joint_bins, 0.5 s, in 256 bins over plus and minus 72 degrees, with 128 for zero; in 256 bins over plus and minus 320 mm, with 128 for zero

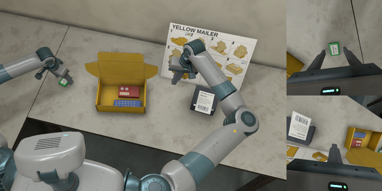R joints 73 44 -70 89 88 -91 36, 657 -258 172, -3 21 -98, -13 97 21, 0. L joints 67 49 -83 93 70 -71 27, 656 311 31, 16 -6 -99, 33 94 0, 78. Torso joints 753. Base. Camera -73 -227 1396, 46 7 -89, 17 -99 1

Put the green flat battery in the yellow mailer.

128 128 128 128 128 128 128 0 127 128 128 127 127 128 128 70 128 128 128 128
